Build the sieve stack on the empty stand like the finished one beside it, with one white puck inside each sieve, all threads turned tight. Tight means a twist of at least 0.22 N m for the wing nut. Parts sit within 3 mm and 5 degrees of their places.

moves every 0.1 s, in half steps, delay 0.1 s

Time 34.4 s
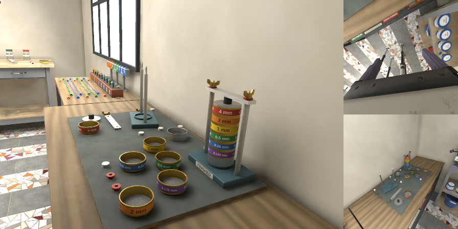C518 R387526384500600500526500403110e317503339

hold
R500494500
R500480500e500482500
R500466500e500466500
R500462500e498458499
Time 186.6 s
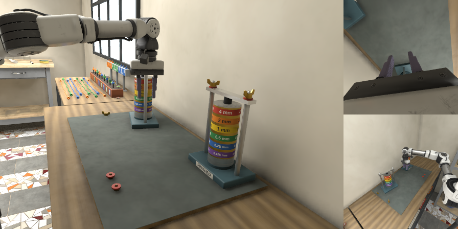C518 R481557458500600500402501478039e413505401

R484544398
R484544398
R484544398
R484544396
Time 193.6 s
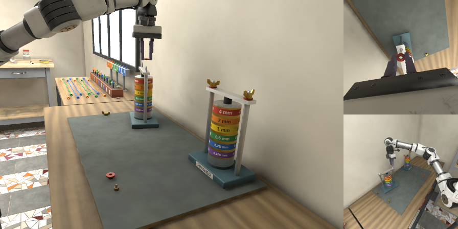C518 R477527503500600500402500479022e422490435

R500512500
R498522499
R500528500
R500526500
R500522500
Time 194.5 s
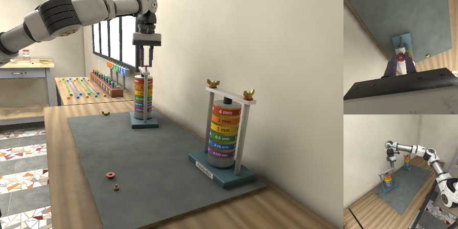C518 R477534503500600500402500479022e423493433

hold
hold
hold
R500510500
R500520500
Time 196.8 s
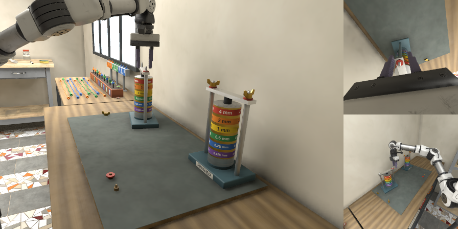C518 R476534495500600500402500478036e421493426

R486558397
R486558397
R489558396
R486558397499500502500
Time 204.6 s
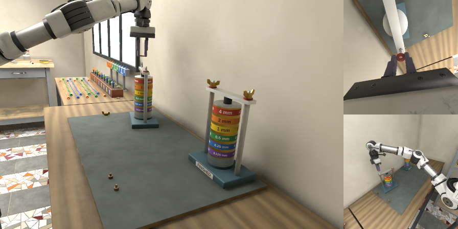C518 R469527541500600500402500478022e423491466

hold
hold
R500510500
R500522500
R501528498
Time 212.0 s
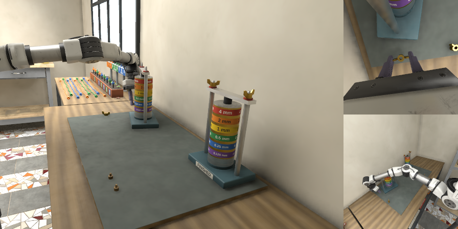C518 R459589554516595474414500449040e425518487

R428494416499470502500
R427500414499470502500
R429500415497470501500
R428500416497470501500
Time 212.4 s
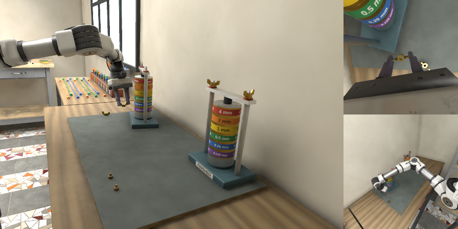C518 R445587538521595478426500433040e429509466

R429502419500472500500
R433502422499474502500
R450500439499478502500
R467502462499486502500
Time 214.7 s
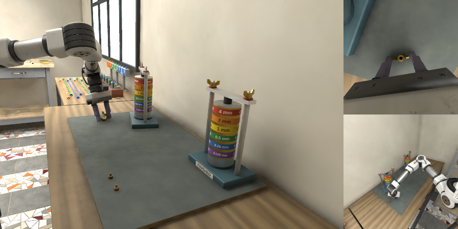C518 R428599519526595483444500417051e430508447

hold
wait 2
R500486500499504502500
R500468500501510503495
R498442499503522503500
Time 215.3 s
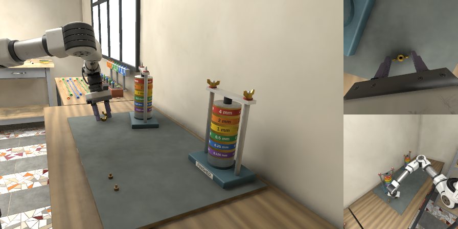C518 R428598519525595482443500418055e430508447

R496422499504530506491
R496406501506534506500
R496402501508536507488e493488472
R497402501508538507500e495494473
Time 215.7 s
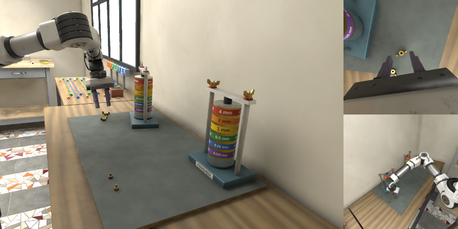C518 R427581519518597482427501432043e428501443

R498404499508538507496e491484478
R497408501506534506500
R496420501505530504500
R497442501505524504500
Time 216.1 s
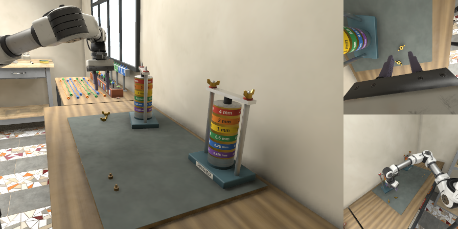C518 R427562519509598484412500452039e426498438

R500462500504518501500
R502476501504516501500
R499486502504516501497
R499496502504516501500
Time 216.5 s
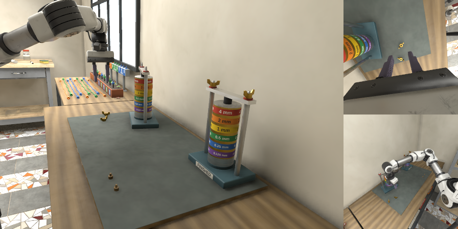C518 R427554519505599486406500465039e424494437

R500504500504514501500
R500510500504514501500e505514493
R500518500504516501500e509524493
R500524500504516501500e509524493
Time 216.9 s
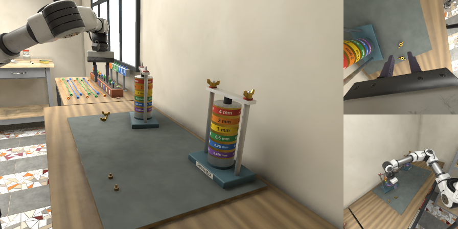C518 R426554519503599488404500474036e424495436

R502530501504516501500
R500538500504516499500
R500550500506518500500
R502568501508524501500
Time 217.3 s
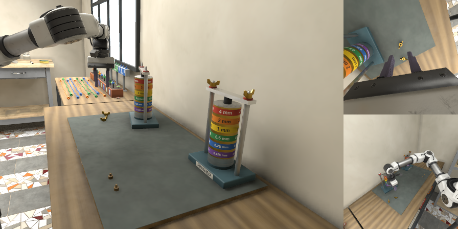C518 R426562519501600491401500487036e426499434

R502584501508532501500
R502592501508536501500
R504590501509534499500
R503570499509526499500
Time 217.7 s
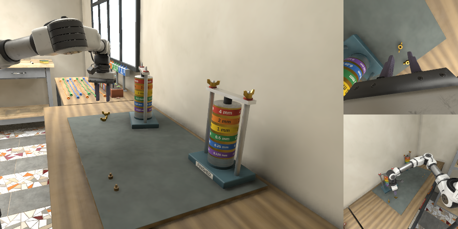C518 R427579519499600497400500509036e427506432

R503546499506516500500
R500520500503508499500
R499506502
hold
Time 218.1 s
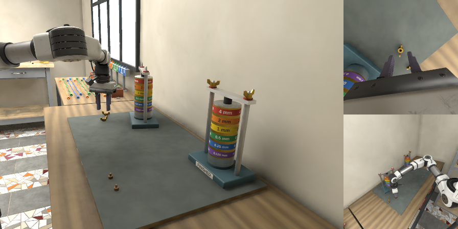C518 R427587519500600500402500520036e428511430

hold
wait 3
R501514498
R501530498
R501544498500498500500
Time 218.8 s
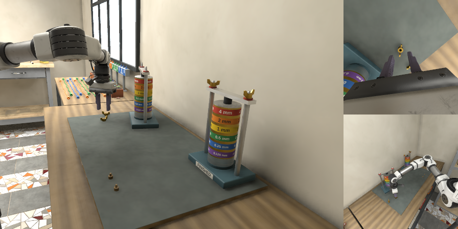C518 R427588519500600500402500520036e428512431

R501546498
R501544498
R500534500
R500520500
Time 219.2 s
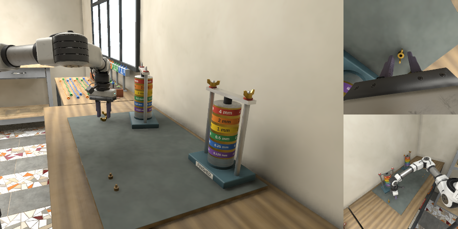C518 R427597519500600500402500519036e429516431

hold
hold
R500500500500500500464
hold
hold
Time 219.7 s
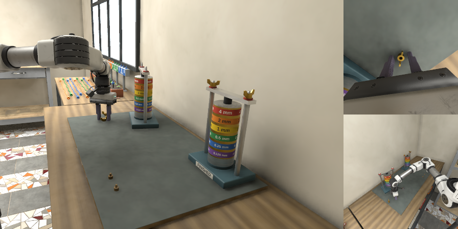C518 R427600519500600500402500519036e430517432

hold
hold
hold
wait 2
R500482500500496500500
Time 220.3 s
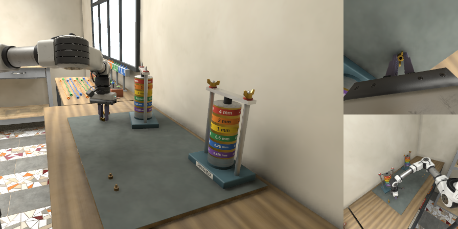C518 R427600519500600500402500519016e430517432

R498460499500488500500
R500426500500478500500
R500402500499472502500
R502386501499468502500
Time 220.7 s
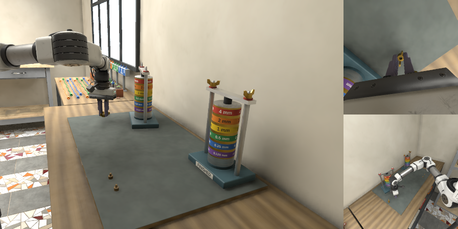C518 R427592519500600500401500511016e429513431

R507384505500464500500
R525388513500462500500
R542396524500464500500
R560406535500464500500
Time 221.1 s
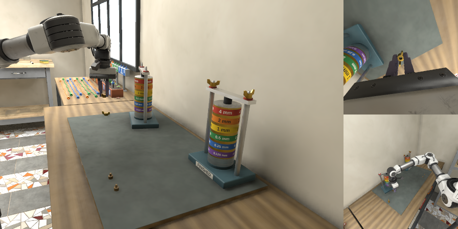C518 R429568520500600500401500486016e426504430

R573414539500464500500
R579420541500464500500
R580422544501466498500
R580422544501466498500
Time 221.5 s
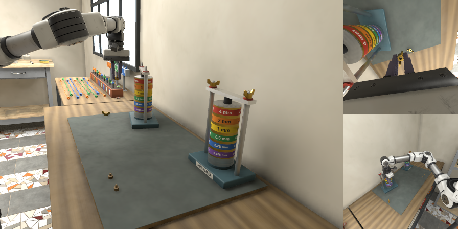C518 R443550527499600500408499462016e427500439

R580422544499466497500
R578426543501466498500
R574430542501468498500
R559444530501474498500
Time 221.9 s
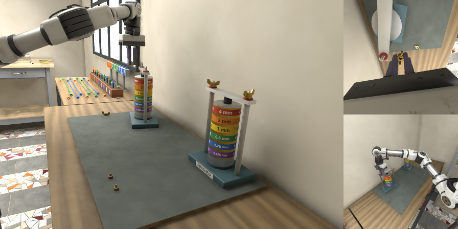C518 R459534536499600500420499441016e426496455

R539462521499482497500
R520484509
hold
R502500501
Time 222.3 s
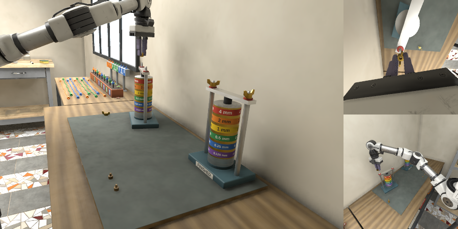C518 R468526540499600500428499430016e424494467

hold
hold
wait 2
R500512500
R500522500
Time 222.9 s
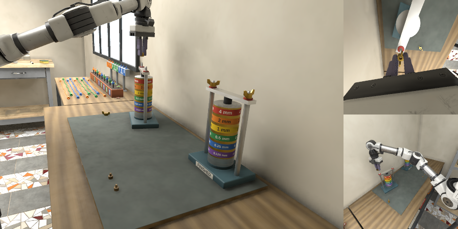C518 R469526541500600500428500430016e424494467

R503528499
R503526499
R500522500
R499518502
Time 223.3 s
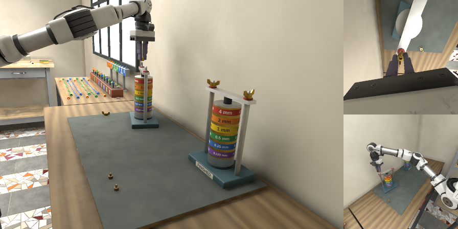C518 R469531540500600500428500430016e425496465

R500514500
R500512500
hold
hold
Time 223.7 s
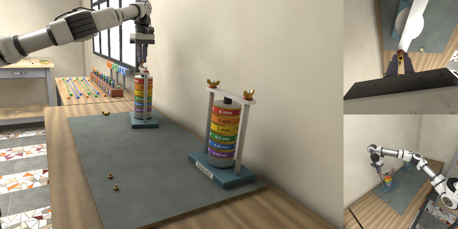C518 R469534541500600500428500430016e426498465

hold
R500504500
R500508500
R500512500
R500512500
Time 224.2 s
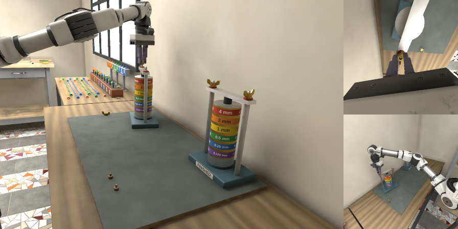C518 R469535541500600500428500430016e426498464

hold
hold
R502502501500542500500
R502502501500584500500
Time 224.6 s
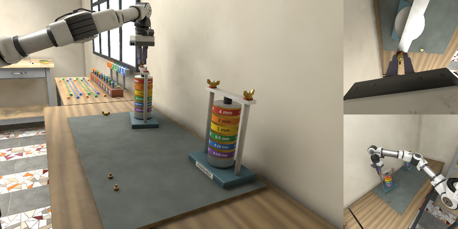C518 R469536540500600500427500432016e426499464

R502502501500608500500
R502502501500610500500
R502502501500610500500
R502502501500602500528
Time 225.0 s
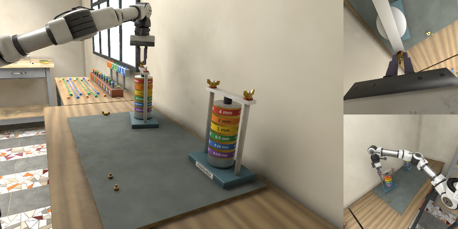C518 R469536540500600500400500498016e426497464

R502502501500566500500
R502502501500528500500
hold
hold
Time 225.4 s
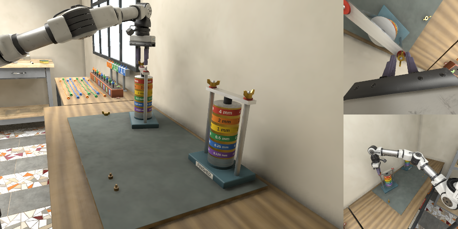C518 R469536540500600500407500537034e425496464

hold
R494498498
R479500486500494500500
R463500474500486500500
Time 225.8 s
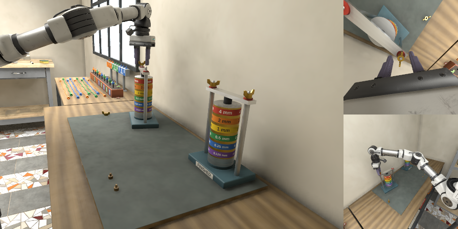C518 R468536540500600500407500537044e425496463

R453500477500482500500
R456500492500482500500
R465500515500484500500
R476500532500484500500
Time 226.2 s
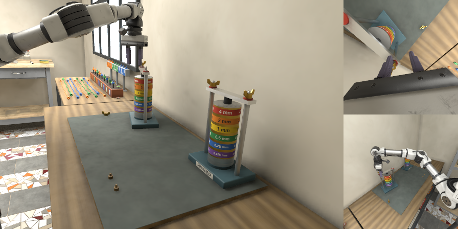C518 R460536537500600500404500527044e425494455

R489500543500482500500
R504500546500482500500
R522500540502482501500
R533502525502482501500
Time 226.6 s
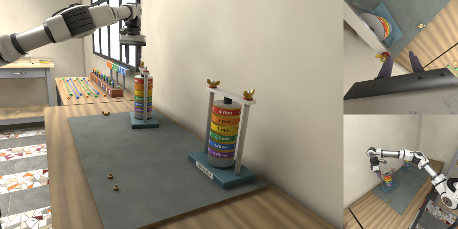C518 R458536545500600500401500514043e425495462

R539502499500484500500
R537500480500484500500
R529500462500482500500
R517500449500482500500
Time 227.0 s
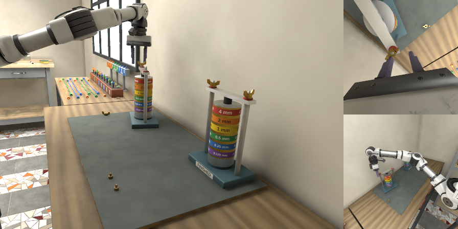C518 R465536544500600500400500502043e425497466

R499500444500484500500
R484500450500484500500
R469500468498484499500
R462500488498484499500
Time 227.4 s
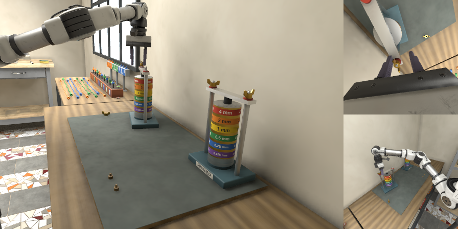C518 R464536534500600501401500489044e426497456

R462500512500482500500
R468500529500482500500
R482500544500482500500
R497500548500484500500
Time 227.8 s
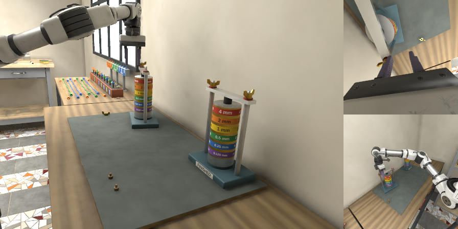C518 R458536537500600500403500477044e426496454

R515500540500482500500
R532502522500482500500
R540502502500484500500
R542502483500484500500
